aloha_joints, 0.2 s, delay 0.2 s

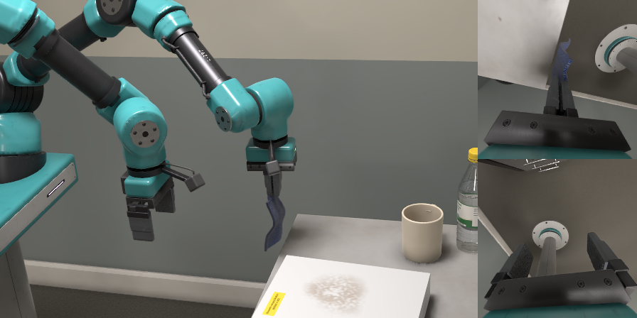R joints -10 33 115 -32 40 36, 573 -210 925, 0 0 -100, 0 -100 0, 94. L joints -21 60 73 -23 57 -48, 739 17 886, 0 0 -100, -99 -12 0, 3. Camera 1155 -1371 1643, -30 85 -43, 95 29 -8
[-0.364, 1.050, 1.270, -0.400, 0.988, -0.839, 0.03, -0.172, 0.572, 2.010, -0.552, 0.700, 0.623, 1.00]

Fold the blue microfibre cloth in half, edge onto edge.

[-0.343, 1.138, 1.114, -0.407, 1.045, -0.870, 0.02, -0.172, 0.572, 2.010, -0.552, 0.700, 0.623, 1.00]
